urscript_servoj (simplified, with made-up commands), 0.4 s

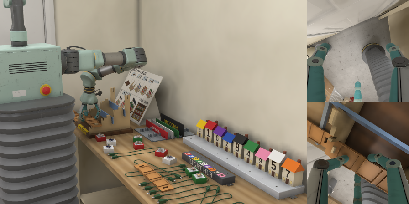R joints 87 91 -115 131 -140 74 36, 318 -434 62, 20 -3 -98, -97 16 -20, 56, tips 0 -34 146, 32 17 146, -33 18 146. L joints 111 7 -103 50 -108 118 -88, 614 70 339, 0 0 -100, 0 -100 0, 142, tips 0 82 147, 71 -41 147, -71 -41 147. Torso joints 445. Base. Camera -1587 496 666, 79 -57 -24, -58 -81 1
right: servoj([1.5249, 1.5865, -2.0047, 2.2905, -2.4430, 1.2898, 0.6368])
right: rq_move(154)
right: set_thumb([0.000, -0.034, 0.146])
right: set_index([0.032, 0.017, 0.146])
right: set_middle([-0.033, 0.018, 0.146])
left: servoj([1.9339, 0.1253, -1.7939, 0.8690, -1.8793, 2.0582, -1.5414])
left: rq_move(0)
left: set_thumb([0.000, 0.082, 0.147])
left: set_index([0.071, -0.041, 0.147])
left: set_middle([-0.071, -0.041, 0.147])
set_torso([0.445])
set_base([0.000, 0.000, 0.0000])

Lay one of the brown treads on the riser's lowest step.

right: servoj([1.5200, 1.5825, -2.0078, 2.2851, -2.4446, 1.2810, 0.6421])
right: rq_move(159)
right: set_thumb([0.000, -0.035, 0.147])
right: set_index([0.030, 0.017, 0.146])
right: set_middle([-0.030, 0.018, 0.146])
left: servoj([1.9333, 0.1230, -1.7948, 0.8647, -1.8792, 2.0589, -1.5438])
